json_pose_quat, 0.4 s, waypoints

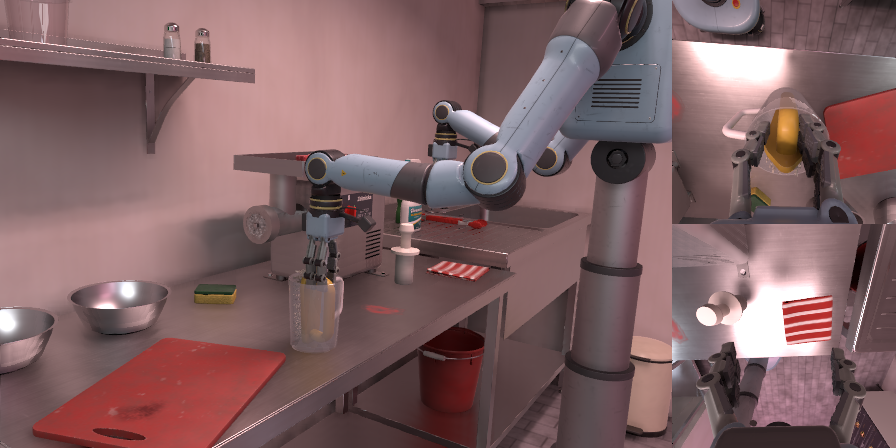R 515 -241 1100, 0 0 -100, 0 -100 0, 104. L 444 435 982, -1 -1 -100, -3 100 -1, 37. Camera -230 1379 1311, 56 -81 -18, -82 -57 4
{"right": {"position": [0.515, -0.241, 1.100], "rotation": [0.000, 1.000, 0.000, 0.000], "gripper": 0.104}, "left": {"position": [0.444, 0.435, 0.982], "rotation": [0.004, 0.016, -1.000, 0.003], "gripper": 0.037}}

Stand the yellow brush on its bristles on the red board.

{"left": {"position": [0.443, 0.436, 0.982], "gripper": 0.000}}
